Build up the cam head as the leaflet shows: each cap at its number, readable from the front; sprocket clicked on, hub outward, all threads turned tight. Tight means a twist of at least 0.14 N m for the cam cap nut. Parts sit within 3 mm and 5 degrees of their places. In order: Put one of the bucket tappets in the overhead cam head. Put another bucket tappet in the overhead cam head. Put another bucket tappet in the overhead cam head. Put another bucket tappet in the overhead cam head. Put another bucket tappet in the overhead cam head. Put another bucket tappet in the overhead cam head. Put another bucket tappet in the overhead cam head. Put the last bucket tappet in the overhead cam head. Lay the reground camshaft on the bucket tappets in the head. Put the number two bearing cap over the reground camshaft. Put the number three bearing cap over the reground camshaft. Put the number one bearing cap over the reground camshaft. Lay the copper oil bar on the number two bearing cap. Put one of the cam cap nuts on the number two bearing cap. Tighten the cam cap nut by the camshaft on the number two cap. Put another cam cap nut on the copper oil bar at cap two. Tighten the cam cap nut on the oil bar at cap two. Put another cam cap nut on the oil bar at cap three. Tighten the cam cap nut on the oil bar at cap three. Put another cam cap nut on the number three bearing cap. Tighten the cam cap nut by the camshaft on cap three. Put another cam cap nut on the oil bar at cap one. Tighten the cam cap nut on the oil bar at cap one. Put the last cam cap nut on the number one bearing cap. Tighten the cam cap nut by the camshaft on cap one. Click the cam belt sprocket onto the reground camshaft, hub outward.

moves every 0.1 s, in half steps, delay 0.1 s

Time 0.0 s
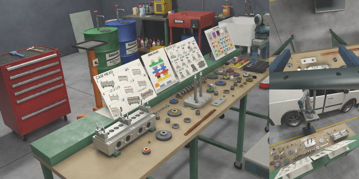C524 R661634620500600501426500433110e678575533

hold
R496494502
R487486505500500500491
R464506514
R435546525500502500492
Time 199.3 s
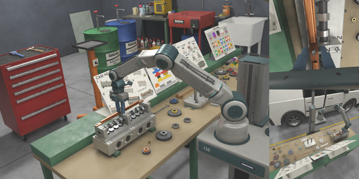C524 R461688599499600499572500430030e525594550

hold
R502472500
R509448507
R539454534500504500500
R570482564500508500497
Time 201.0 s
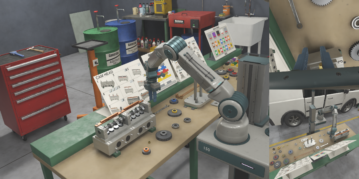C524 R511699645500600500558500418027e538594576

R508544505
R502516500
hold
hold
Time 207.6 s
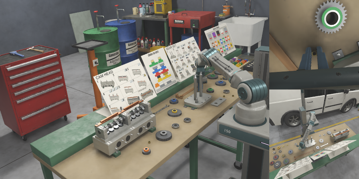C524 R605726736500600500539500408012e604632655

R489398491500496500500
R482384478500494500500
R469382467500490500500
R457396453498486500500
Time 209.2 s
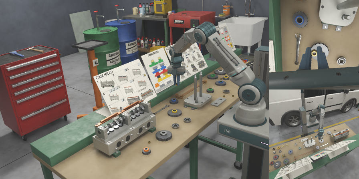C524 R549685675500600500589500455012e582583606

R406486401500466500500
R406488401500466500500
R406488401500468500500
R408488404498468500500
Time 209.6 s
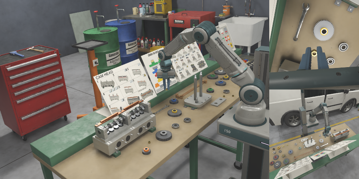C524 R529683654500600500597500477012e578581595

R406488401498466500500
R408488402500468502500
R406488401500468502500
R408488402500468500500e466516460
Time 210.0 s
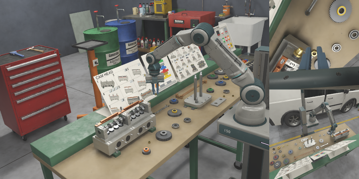C524 R510680633500600500600500501012e574582588

R406488403500466500500e462522460
R406488401500466500500
R408488402500468500500
R408488404500468500500
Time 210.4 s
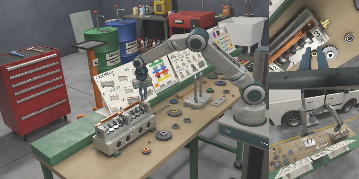C524 R491678613501600500597499525012e566587580

R406488403500468502500
R412490406500468502500
R430492424500474502500
R449494446500482500500
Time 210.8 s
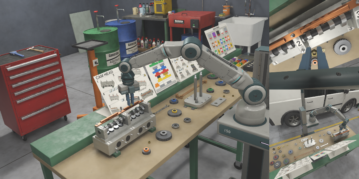C524 R473676594500600500589500545012e557597574

R475496475
R491498491
R500500500498500502500
hold
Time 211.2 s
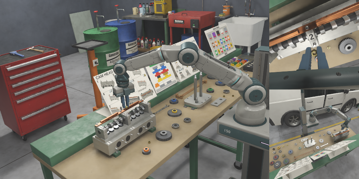C524 R470675590500600500587500548012e555599574

R500500500500500500500
hold
hold
hold
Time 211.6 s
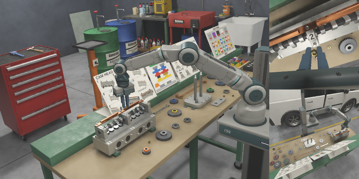C524 R470675590500600500587500548012e555599574

hold
R502524500
R502546500
R502550500
R500534502
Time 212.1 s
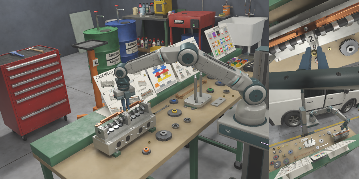C524 R470682590500600500587500548012e554601574

R502524500
R500518500
R500512500
hold
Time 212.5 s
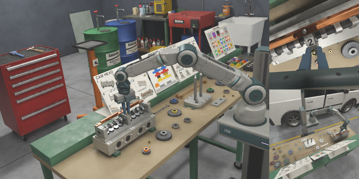C524 R470685591500600500587500548012e553602574

hold
R500504500500522500500
R502500500500548500500
R504500500500578500500
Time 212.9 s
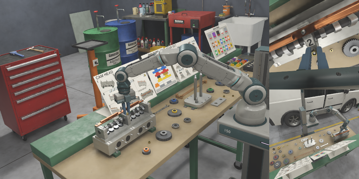C524 R470685591500600500594500534012e553602573

R504500500500600500500e497502472
R504500498500610500500
R504500496500612498500
R504500496500614498500
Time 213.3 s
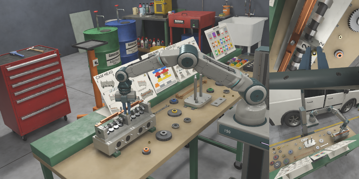C524 R471686591500600500592500460012e553602568

R503500494500614500500
R503500494500612500500
R501500494500612500500
R501500494500612500500e493512469
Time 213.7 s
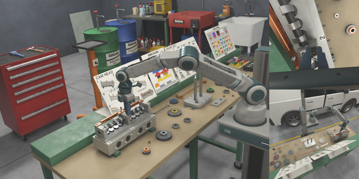C524 R472686590500600500534500406012e552603562

R499500492500612500500
R499500492500612500500
R497500492500612500500
R497500492500612500500
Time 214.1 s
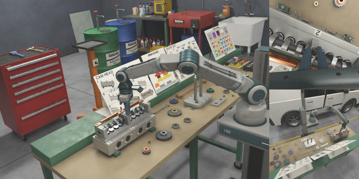C524 R472686589500600500455500411012e551605557

R495500491500612500500
R495500493500612500500
R495500493500612500500e490522479
R495500493500612500500
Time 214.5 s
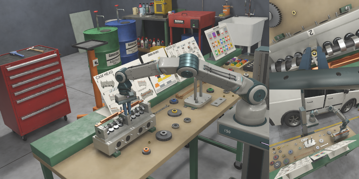C524 R471686589500600500404500471012e550609553

R494500495500612500500
R494500495500612500500
R494500495500612500500
R494500497500612500500e494524485
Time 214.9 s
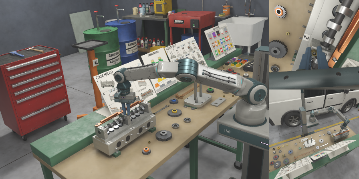C524 R470686589500600501413500550012e548613550

R496500498500610502500
R496500498500590502500
R498500496500566500510
R502500496498536500508
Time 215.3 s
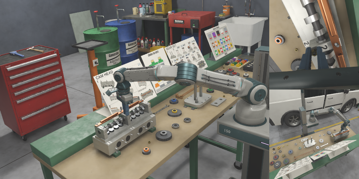C524 R470686589500600500461500592021e547617548

R508500499500508500500
R510500505500478500500
R506500503500450500500
R502500502498418500500e503490510
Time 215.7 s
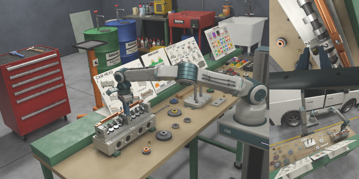C524 R471686589500600500451499587020e548615548

R502500502498392500500
R500500500500380500500
R500498500500378500500
R500500502500378500500
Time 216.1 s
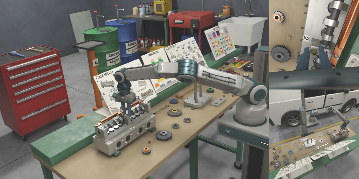C524 R471686589500600500403500524020e548612551

R500500502500380500500e504488515
R502500502500380500500
R502498500500380500500
R502498500500378500500
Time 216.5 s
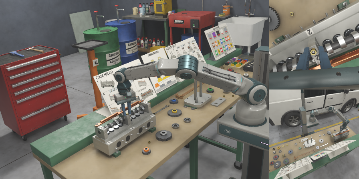C524 R471686589500600500419500441020e550609555

R500500502500378500500
R500500500500380500500
R500500502500380500500
R500498500498378500500e504492519
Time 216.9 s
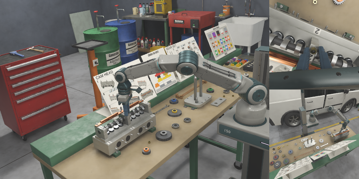C524 R471686590500600500493500400020e551605560

R500500500498378500500
R500502500500380500500
R502500502500380500500
R502498500500380500500
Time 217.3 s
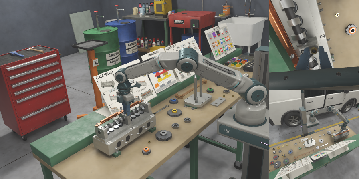C524 R471686590500600500572500430020e552604565

R500498500500378500500
R500500500500378500500
R500500502500380500500
R500500500500380500500
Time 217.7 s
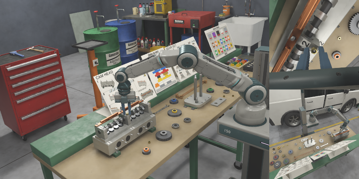C524 R471686590500600500599500510020e553602570

R500500500498384500500
R500500500498404500500
R502500502500430500500
R500500500500460500500e502498500
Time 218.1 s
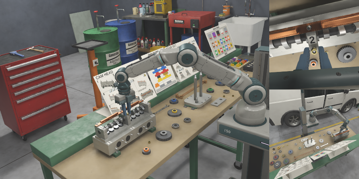C524 R471686590500600500570500572020e554601575

hold
R500500500
hold
hold
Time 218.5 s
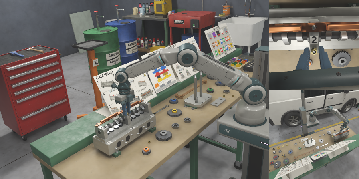C524 R471686590500600500565500576020e553601575

hold
R500500498
hold
R500500498
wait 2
R500500500500500500480
hold
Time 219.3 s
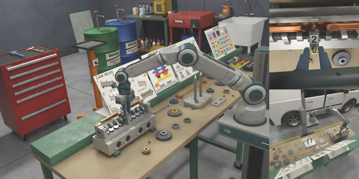C524 R471686589500600500565500576012e553601574

hold
hold
R500500500500512500500
R500500500500536500500
R500500500500568500500
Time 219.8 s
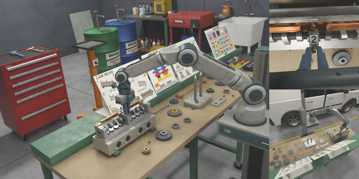C524 R471686589500600500570500572012e553601574

R500500498500596500500
R500500498502614500500
R500500498502620500500
R500500498500620500500
